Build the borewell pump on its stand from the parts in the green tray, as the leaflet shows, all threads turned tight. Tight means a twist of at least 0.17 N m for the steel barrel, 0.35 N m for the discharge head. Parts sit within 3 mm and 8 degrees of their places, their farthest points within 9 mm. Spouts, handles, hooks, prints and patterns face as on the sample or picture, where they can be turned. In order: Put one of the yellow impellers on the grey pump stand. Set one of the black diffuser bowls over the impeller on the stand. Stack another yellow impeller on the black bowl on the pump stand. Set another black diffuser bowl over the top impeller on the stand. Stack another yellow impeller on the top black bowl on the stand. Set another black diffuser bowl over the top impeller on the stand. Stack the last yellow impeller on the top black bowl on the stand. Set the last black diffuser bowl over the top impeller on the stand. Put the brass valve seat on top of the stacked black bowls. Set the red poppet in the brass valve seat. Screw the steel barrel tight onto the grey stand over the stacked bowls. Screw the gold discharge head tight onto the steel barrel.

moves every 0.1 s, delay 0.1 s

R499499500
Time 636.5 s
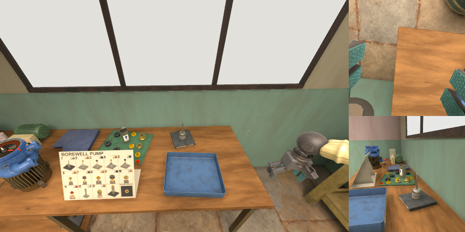C537 R633656339500600501401500514112e685559238 E508537

R497495500500502500500
R493489501500506500500
R488482501500511500500
R485475501500515500500
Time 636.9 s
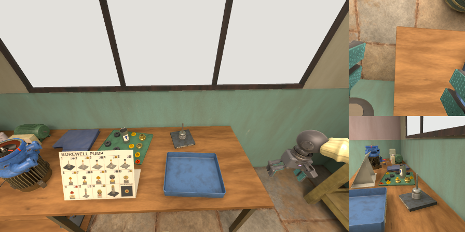C537 R631653339500600501402500521112e685559238 E508537

R483471501500517500500
R482470502499517500500
R482471502499517500500
R483472502500517500500
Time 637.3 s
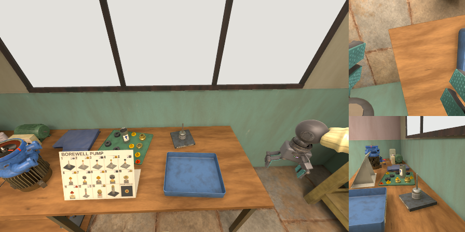C537 R624640340500600500411500545112e684554239 E508537

R485476501500514500500
R489483501499509500500
R494491501499505500500
hold
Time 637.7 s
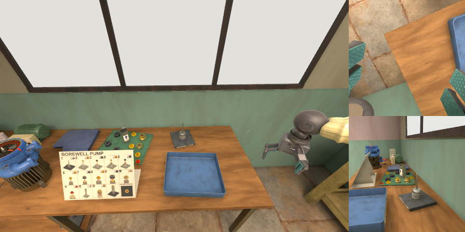C537 R618631340501600500421500561112e682548242 E508537

hold
hold
B500500502
R499499500 B501500509
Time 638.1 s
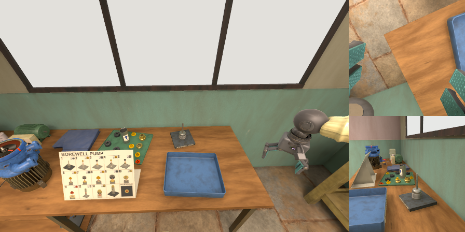C537 R618631340500600500421500562112e682547242 E508537

B502500518
B503500527
R498500501 B505500536
R498500501 B506500544
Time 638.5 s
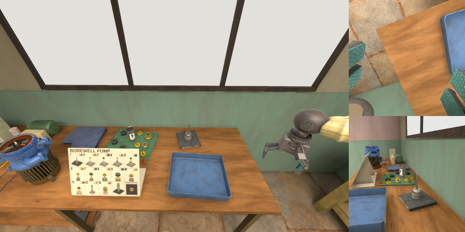C537 R618631340500600500421500562112e682547239 E508537

R498500502 B506500551
B507500557
B508500563
B509501569
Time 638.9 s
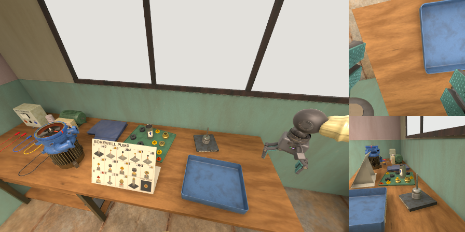C537 R618631341500600500421500562112e682547238 E508537

R498500501 B509501573
B509501576
B510501579
B510501580
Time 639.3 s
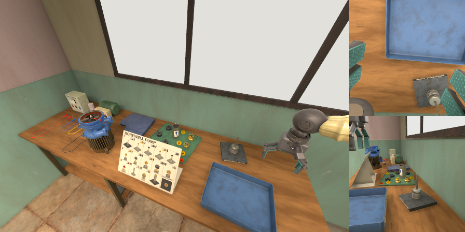C537 R618631341500600500421500562112e682546237 E508537

B510501580
B510501579
B510501577
B510501575
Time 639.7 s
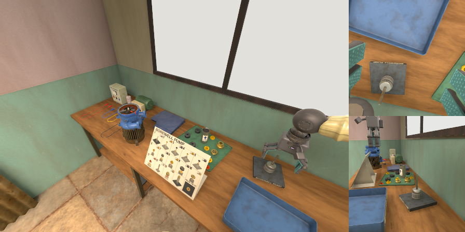C537 R618631341500600500421501562112e682546237 E508537

B509501571
B508501566
B508501561
B507501553
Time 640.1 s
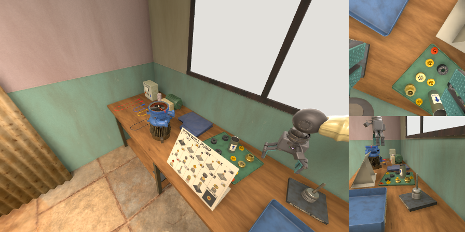C537 R618631341500600500421501562112e682546238 E508537

R500499499 B506500547
B505500540
B504500533
B503500524
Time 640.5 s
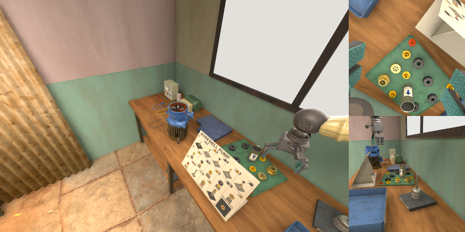C537 R618631341500600500421501561112e682547240 E508537

R500500499 B501500515
R501500498
hold
hold
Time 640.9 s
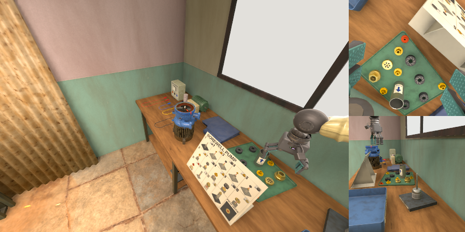C537 R618631340500600500421501561112e682547242 E508537

hold
hold
hold
hold
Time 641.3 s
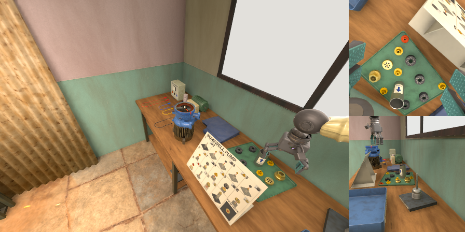C537 R618631340500600500421500562112e682547242 E508537

E493501
E472504
E441508
E408513
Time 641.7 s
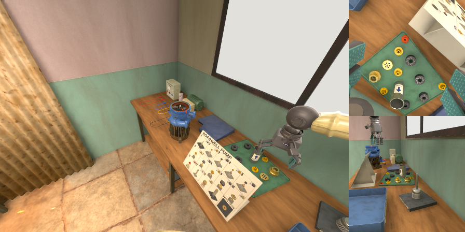C537 R611631348500600500417500556112e681547254 E505537

E381516
E363519
E358519
E366519
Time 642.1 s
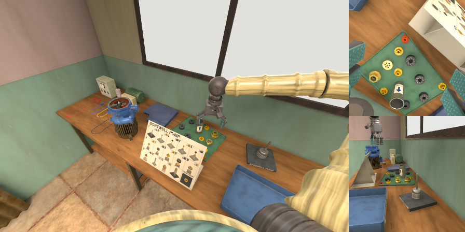C541 R536629386500600500400500508112e644545339 E475541

E386516
E416512
E451507
hold
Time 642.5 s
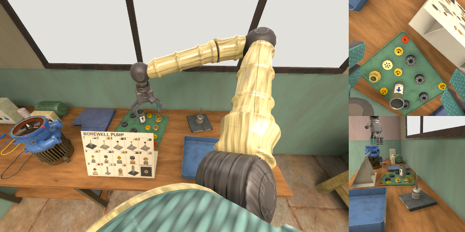C545 R459628385500600500408500461112e576544392 E448545

hold
hold
hold
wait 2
R500505501500504500460
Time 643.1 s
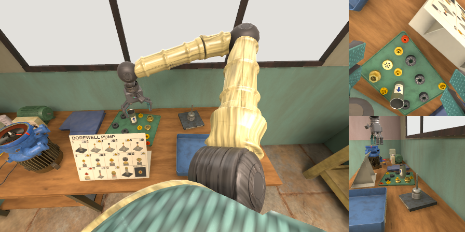C546 R451627383500600500410500457112e568543396 E445545

R499510502500508500460
R499517504500512500460
R499522506500515500460
R499523507500517500461
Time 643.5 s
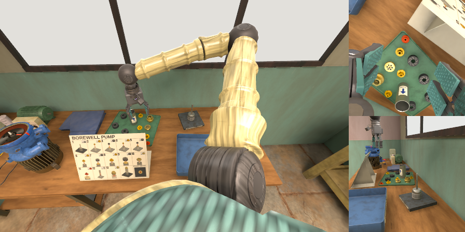C546 R451632384500600500405500468070e567544396 E445545

R499524507501518500500
R499524507501518500500
R499525506500518500500
R498524507500518501500
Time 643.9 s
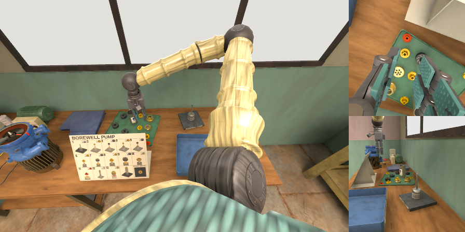C546 R451643387501600500400501494031e563545398 E445545

R499525507500518500500
R499524507500517500500
R499524506501517500500
R499524507501518500500
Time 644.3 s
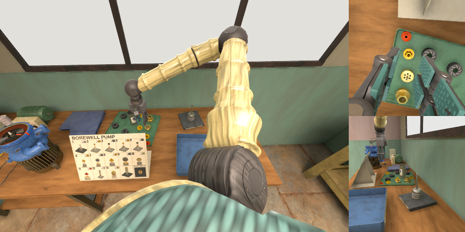C546 R450654391501600499402501522031e559547399 E445545

R499524507500518501500
R499525507500518501500
R499525507501518500500
R499524507501518500500
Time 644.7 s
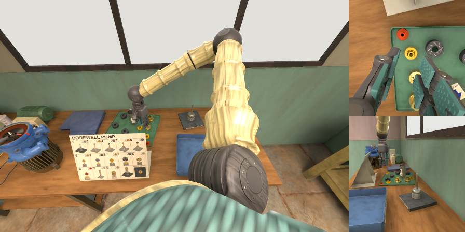C546 R450666394500600500412500548031e554549401 E445545

R499524507500518500500
R499525507500518500500
R499524507501518500500e490511504
R499523506501517501500e492511503
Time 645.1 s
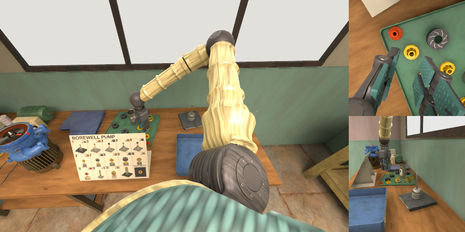C546 R449677397501600500429501570031e548551402 E445545

R499521505500515501500
R499515504500511500500
R499509503500507500500
hold
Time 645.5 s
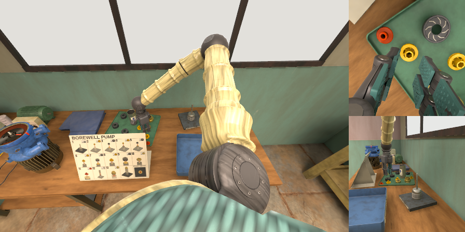C546 R449686400500600500447501584031e543554403 E445545

R500500500
hold
hold
hold
hold
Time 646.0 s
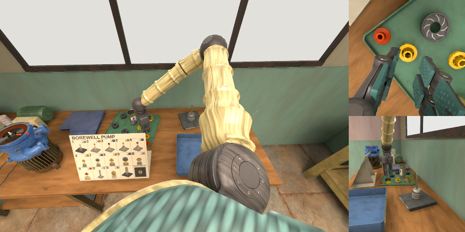C546 R449687400500600500449500586031e543555403 E445545

R499499499500501500500
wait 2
R500499499
hold
R500501499501500500497
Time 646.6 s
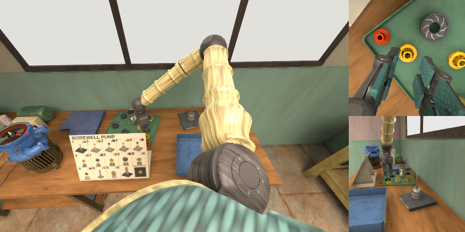C546 R448687400500600499450501586031e543555403 E445545

R499511499501502500500
R499522499500503500500
R499527499500503500500
R499525499500503500500
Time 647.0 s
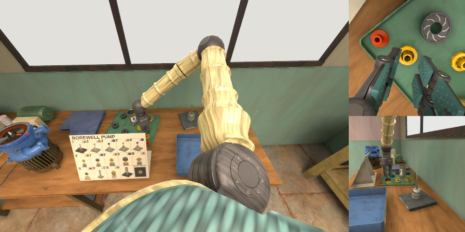C546 R448692400500600500452500588028e539556404 E445545

R500519499
R500512499
R500505499
hold
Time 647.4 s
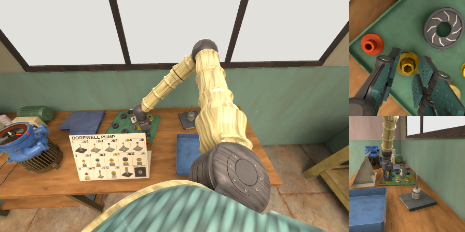C546 R448701400500600500454500589028e534560405 E445545

hold
R500499500500500500481
hold
hold
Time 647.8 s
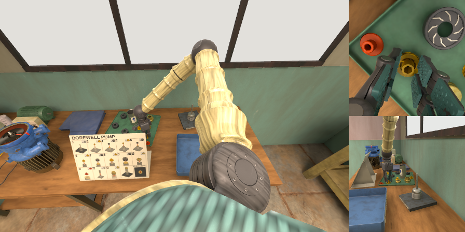C546 R448702400500600500454500589019e534560405 E445545

hold
hold
hold
R499488499
R499474499
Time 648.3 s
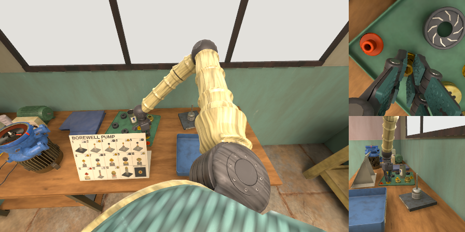C546 R448702400500600500454500589011e534560405 E445545

R500460499
R503453500
R513455506500500500500e542491493
R527464512e554502491
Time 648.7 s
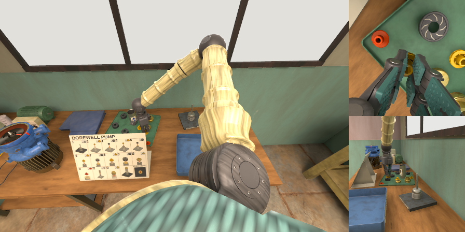C546 R448686400500600500454500589011e543554403 E445545

R539476517
R545485521500501500500
R546487521
R544487519500501499500
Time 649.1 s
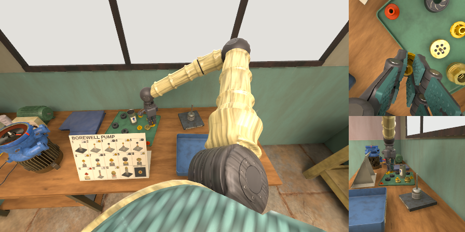C546 R464673408499600500455499589011e570558398 E445545

R541486518500502499500
R538486517500502499500
R539485517500502499500e542550473
R543482519500503499500e539545470
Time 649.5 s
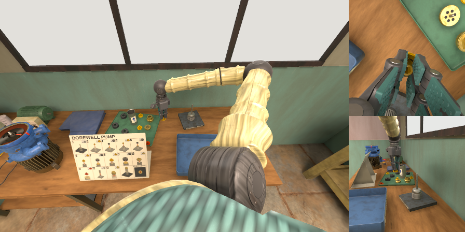C546 R482667416499600500457500590011e596579387 E445545

R546480521500503498500e533543470
R545478521501503498500e527537472
R544478520501503499500e522530474
R545479520500503499500e518525477
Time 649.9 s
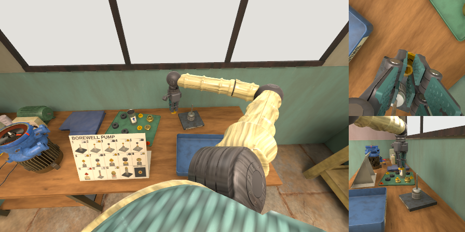C546 R502658425499600500461500592011e611599374 E445545

R545478520500503499500
R544477520
R544477520501502498500
R543478519501503498500
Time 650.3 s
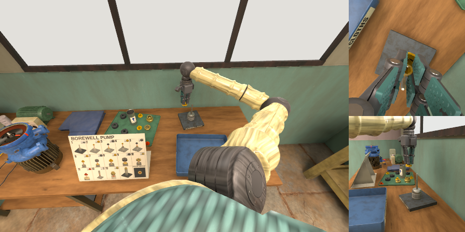C546 R521649434499600500464500593011e617608363 E445545

R538483516500503499500
R529492511500502499500e508495493
R518500507e508488496
R507503502
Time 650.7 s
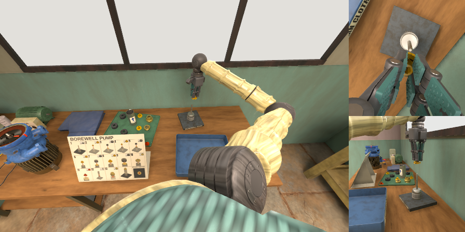C546 R537643440499600500468500595011e620610356 E445545

R501504498
R498503496
hold
hold
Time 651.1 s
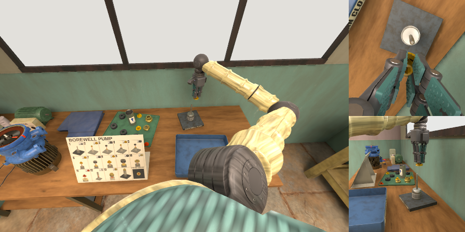C546 R538645439500600500468500595011e620609353 E445545

R498499497
hold
hold
hold
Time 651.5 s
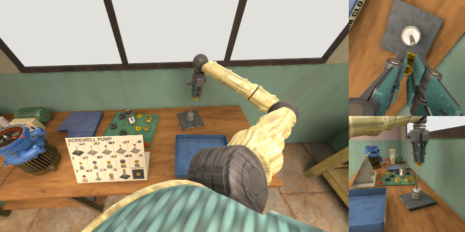C546 R537645438500600500468500595011e619609352 E445545

hold
R498500499
R498500499
hold
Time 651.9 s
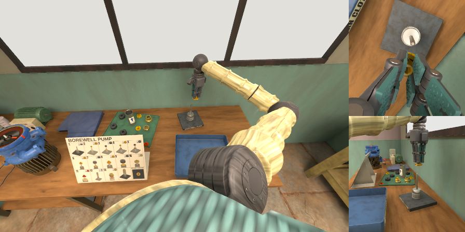C546 R537644438500600500468500595011e620609352 E445545

R499501499
hold
R498502499
R495509499500502500500
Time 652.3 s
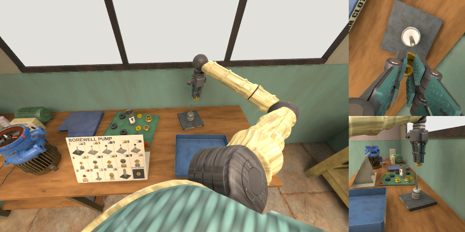C546 R537645438500600500468500595011e620609353 E445545

R490518499500503500500
R488521499500502500500
R489520499500502500500
R493515498500502500500
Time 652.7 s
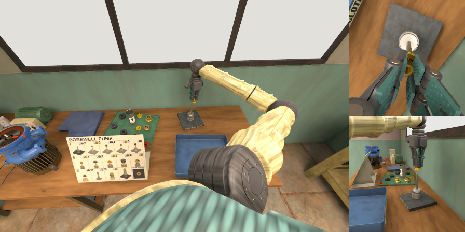C546 R533652439500600500471500596011e620608355 E445545

R496509498
R497505499
R498503499500501500500
hold
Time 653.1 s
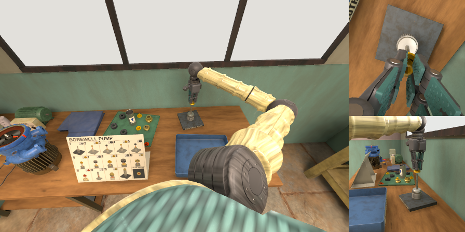C546 R532656439500600500473500596011e619607356 E445545

R499500499
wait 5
R500501499
hold
hold
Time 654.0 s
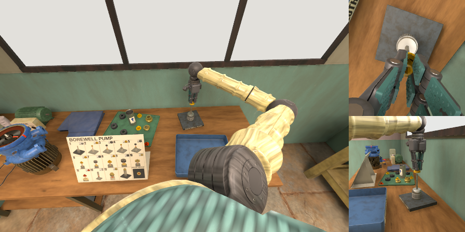C546 R532656439500600500473500596011e619607356 E445545

hold
R499505499
R499510499
R499512499
